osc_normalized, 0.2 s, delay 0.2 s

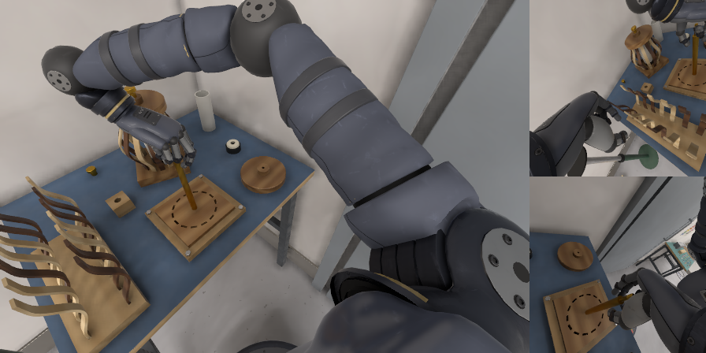R 531 -125 217, 0 0 -100, -67 -74 0, 25, tips 15 27 124, 24 67 125, 6 67 125, -10 40 66, -22 39 59. L 490 211 310, 0 0 -100, -95 32 0, 11, tips 15 -29 124, 15 -65 125, 6 -44 74, -10 -40 66, -22 -39 60. Base. Camera 113 -48 569, 53 -42 -73, -62 -79 0

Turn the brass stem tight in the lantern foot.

[0.003, 0.003, 0.000, 0.001, 0.001, 0.655, 0.48, 0.000, 0.000, 0.000, 0.000, 0.000, 0.000, 0.000, 0.000, 0.000, 0.000, 0.000, 0.000, 0.000, 0.000, 0.000, 0.000, 0.000, 0.000, 0.000, 0.000, 0.000, 0.77, 0.000, 0.000, 0.000, 0.000, 0.000, 0.000, 0.000, 0.000, 0.000, 0.000, 0.000, 0.000, 0.000, 0.000, 0.000, 0.000, 0.000, 0.000]
